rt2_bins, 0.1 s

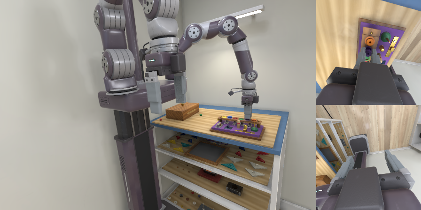R 332 -246 315, 0 0 -100, 0 -100 0, 94. L 389 379 92, 0 0 -100, 0 -100 0, 19. Base. Camera 567 -549 405, -66 72 -23, 75 65 -11

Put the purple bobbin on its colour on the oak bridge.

0 128 128 128 128 128 128 0 128 128 126 128 128 128 217 128 128 128
